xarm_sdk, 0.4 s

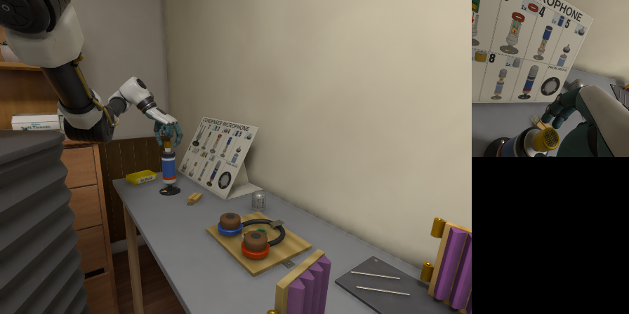R 557 -266 198, 0 -1 -100, -9 -100 1, 39, tips 14 20 124, 25 72 125, 6 75 125, -10 42 58, -22 41 52. Base. Camera -410 -451 402, 96 -7 -26, -7 -100 2
arm.set_servo_cartesian([556.5, -265.6, 197.6, 179.7, -0.2, -4.9])
arm.set_gripper_position(341)
arm.move_thumb(14.2, 19.9, 124.0)
arm.move_index(25.4, 72.2, 125.1)
arm.move_middle(5.9, 74.7, 124.7)
arm.move_ring(-9.8, 41.5, 57.6)
arm.move_little(-21.8, 41.0, 52.4)
base.move(0.0, 0.0, 0.0)

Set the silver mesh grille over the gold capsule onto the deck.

arm.set_servo_cartesian([537.4, -301.7, 233.4, 179.8, -0.2, -2.6])
arm.set_gripper_position(548)
arm.move_thumb(14.7, 8.0, 124.2)
arm.move_index(24.6, 85.2, 124.7)
arm.move_middle(5.8, 85.1, 125.2)
arm.move_ring(-9.9, 40.6, 62.2)
arm.move_little(-20.9, 38.9, 58.4)
base.move(-0.1, 0.1, 0.0)
